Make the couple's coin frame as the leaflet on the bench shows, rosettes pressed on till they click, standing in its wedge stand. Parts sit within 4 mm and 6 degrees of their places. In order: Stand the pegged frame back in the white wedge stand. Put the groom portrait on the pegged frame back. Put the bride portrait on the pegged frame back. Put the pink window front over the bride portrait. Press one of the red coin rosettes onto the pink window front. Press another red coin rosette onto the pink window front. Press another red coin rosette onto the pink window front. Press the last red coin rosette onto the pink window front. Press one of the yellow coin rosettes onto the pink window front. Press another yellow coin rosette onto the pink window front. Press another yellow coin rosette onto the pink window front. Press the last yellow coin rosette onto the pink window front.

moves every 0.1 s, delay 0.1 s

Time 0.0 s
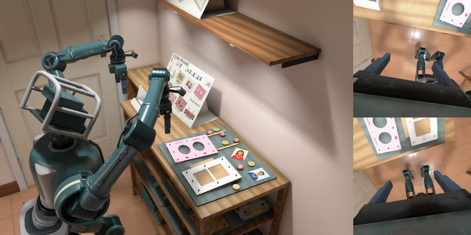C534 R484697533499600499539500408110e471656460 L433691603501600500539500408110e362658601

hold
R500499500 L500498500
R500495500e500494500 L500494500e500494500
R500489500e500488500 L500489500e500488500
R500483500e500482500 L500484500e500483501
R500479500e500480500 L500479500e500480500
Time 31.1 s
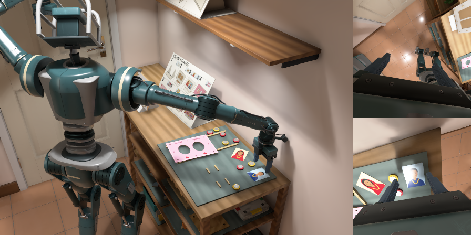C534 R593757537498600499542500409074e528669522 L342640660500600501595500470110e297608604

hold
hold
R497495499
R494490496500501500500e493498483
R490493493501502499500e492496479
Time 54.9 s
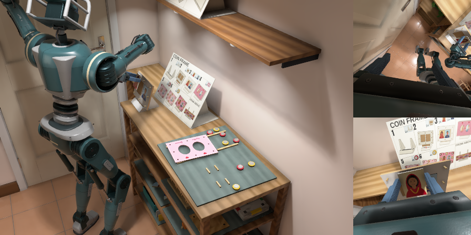C534 R441726691583541539543497410063e458658655 L348640728500600501581500442110e288608689

R491525512508499488500e464524514
R494517508505499492500e476515508
R498508504
hold
hold
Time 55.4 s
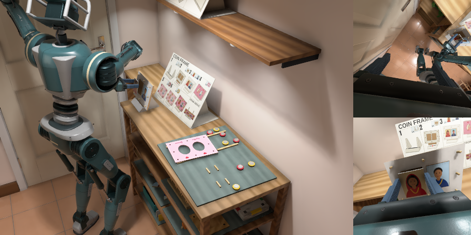C534 R437735695587523543545500411063e442669662 L348640728500600501581500442110e288608689

hold
R502501501
R505502502
R509504503
R510504504e509503497
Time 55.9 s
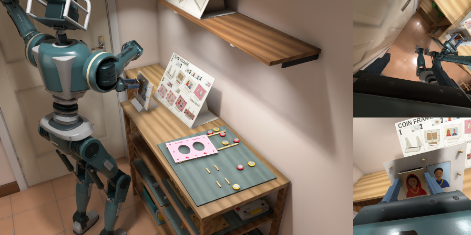C534 R439736696587524543545500411063e443669662 L348640728500600501581500442110e288608689

R508504503e508506497
R506503502e508505497
Re505504498
hold
R500500500
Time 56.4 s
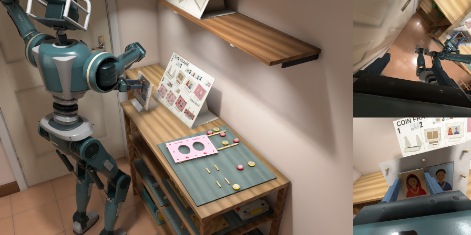C534 R442737697587524543545500411063e446671661 L348640727500600501581500442110e288609689

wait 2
R501501501
R502501502e504505498
R503502502e508509496
R503502502e505509497
R501502501e501505499
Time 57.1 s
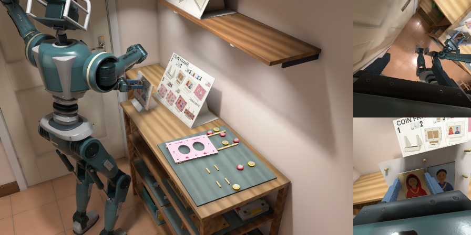C534 R443738698587524543545499411063e448673660 L348640728500600501581500442110e288608689

R500502500e499503500
Re500501500
hold
hold
hold
R500500500500500499509
